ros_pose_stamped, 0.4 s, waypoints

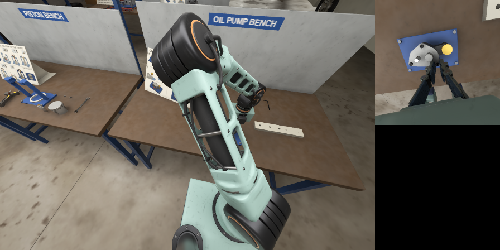R 415 -5 84, 0 -1 -100, 10 -99 1, 14. Base. Camera -9 151 671, 56 13 -82, 22 -98 0
pose: {position: {x: 0.4152, y: -0.0048, z: 0.0845}, orientation: {x: 0.999, y: 0.051, z: 0.001, w: 0.004}}
gripper: {position: 0.0137}
base: {forward: 0.0000, left: 0.0000, turn_left: 0.000}

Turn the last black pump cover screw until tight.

pose: {position: {x: 0.4134, y: -0.0063, z: 0.0969}, orientation: {x: 0.958, y: 0.285, z: -0.002, w: 0.004}}
